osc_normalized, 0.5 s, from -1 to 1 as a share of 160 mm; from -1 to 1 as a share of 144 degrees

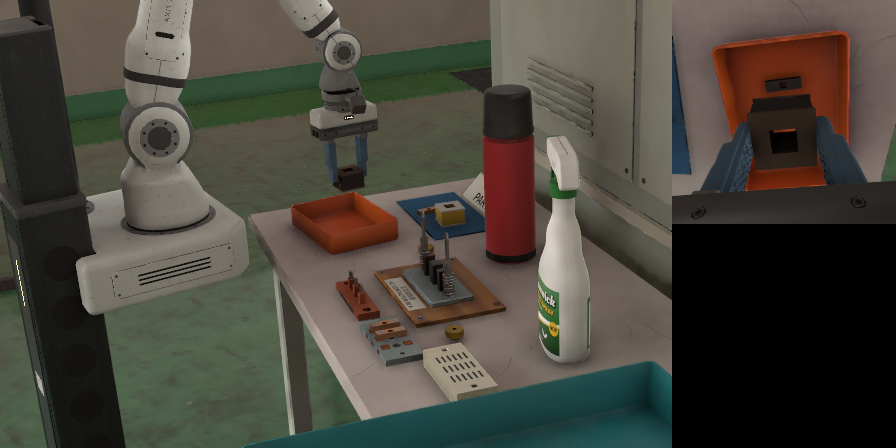R 377 -75 924, 0 -1 -100, -100 7 0, 45. Camera -471 -1783 1553, 40 84 -36, 89 -46 -8

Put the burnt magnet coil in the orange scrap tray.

[0.005, 0.322, -0.238, 0.003, 0.001, 0.013, 0.33]
